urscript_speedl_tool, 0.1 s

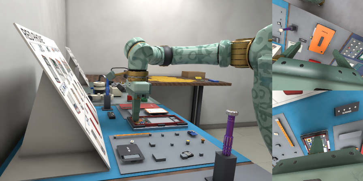R 7 196 606, 0 100 0, -26 0 96, 0. L 232 -14 150, 0 100 0, 40 0 -91, 110. Base. Camera 221, 1 18 98, 100 -5 0

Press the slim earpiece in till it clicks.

speedl(in_tool([-0.014, -0.017, -0.050, 0.00, 0.00, 0.00]), a=5) # right
rq_move(220) # right
speedl(in_tool([0.000, 0.000, 0.000, 0.00, 0.00, 0.00]), a=5) # left
rq_move(0) # left
set_base([0.000, 0.000, 0.00])
